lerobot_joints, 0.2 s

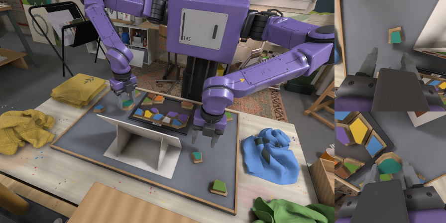R joints 115 48 49 112 -61 -76 13, 465 -208 88, 1 0 -100, 91 -42 1, 53. L joints 99 35 67 91 -57 -86 88, 534 147 86, -1 0 -100, 16 -99 0, 56. Torso joints 786. Base. Camera 930 149 552, -70 -25 -67, -37 93 4
{"right_j1.pos": 115.4, "right_j2.pos": 47.5, "right_j3.pos": 49.5, "right_j4.pos": 111.9, "right_j5.pos": -60.6, "right_j6.pos": -75.8, "right_j7.pos": 12.8, "right_grip.pos": 56, "left_j1.pos": 99.4, "left_j2.pos": 34.6, "left_j3.pos": 67.0, "left_j4.pos": 91.0, "left_j5.pos": -56.8, "left_j6.pos": -86.1, "left_j7.pos": 88.0, "left_grip.pos": 59, "t1.pos": 786.3, "forward.pos": 0.0, "left.pos": 0.0, "turn_left.pos": 0.0}

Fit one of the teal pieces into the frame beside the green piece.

{"right_j1.pos": 118.2, "right_j2.pos": 44.1, "right_j3.pos": 47.1, "right_j4.pos": 119.8, "right_j5.pos": -62.3, "right_j6.pos": -72.2, "right_j7.pos": 40.1, "right_grip.pos": 53, "left_j1.pos": 95.9, "left_j2.pos": 32.4, "left_j3.pos": 68.5, "left_j4.pos": 72.9, "left_j5.pos": -53.7, "left_j6.pos": -88.3, "left_j7.pos": 81.9, "left_grip.pos": 59, "t1.pos": 785.9, "forward.pos": -0.1, "left.pos": 0.0, "turn_left.pos": 0.0}
